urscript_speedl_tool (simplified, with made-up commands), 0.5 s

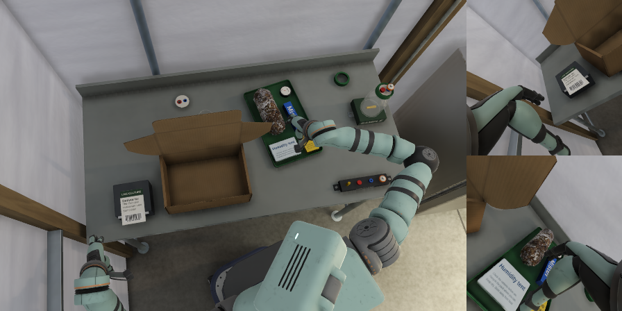R 254 1158 511, -2 100 -5, -37 4 93, 81, tips 13 -10 103, 18 89 104, 3 90 105. L -322 1082 94, 0 100 0, 44 0 -90, 81, tips 13 10 103, 18 -89 104, 3 -89 105. Base. Camera 1283, 3 94 35, 100 -4 0

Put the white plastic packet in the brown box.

right: speedl(in_tool([0.007, -0.005, -0.004, 0.00, -0.01, 0.00]), a=5)
right: rq_move(0)
right: set_thumb([0.000, 0.000, 0.000])
right: set_index([0.000, 0.000, 0.000])
right: set_middle([0.000, 0.000, 0.000])
left: speedl(in_tool([-0.007, 0.003, 0.002, 0.00, 0.00, 0.00]), a=5)
left: rq_move(0)
left: set_thumb([0.000, 0.000, 0.000])
left: set_index([0.000, 0.000, 0.000])
left: set_middle([0.000, 0.000, 0.000])
set_base([0.013, -0.027, 0.073])
